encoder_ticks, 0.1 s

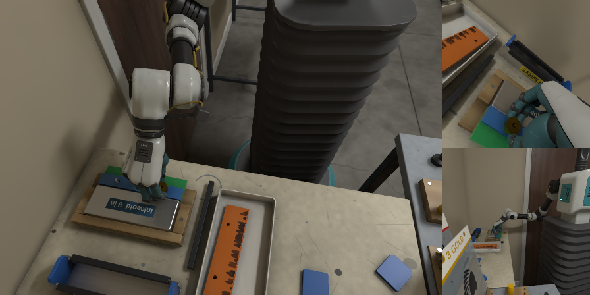R joints -5 36 105 24 -63 22, 432 -413 52, 0 1 -100, 98 -18 0, 16, tips 9 30 124, 25 61 125, 6 61 125, -10 40 62, -21 40 56. Torso joints 446. Base. Camera 707 -260 610, -57 -3 -82, -3 100 -2
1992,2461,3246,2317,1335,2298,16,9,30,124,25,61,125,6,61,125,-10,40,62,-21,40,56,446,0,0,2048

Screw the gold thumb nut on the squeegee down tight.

2024,2366,3239,2117,1242,2483,1,20,56,114,21,49,120,5,47,118,-10,40,59,-21,40,54,446,0,0,2048
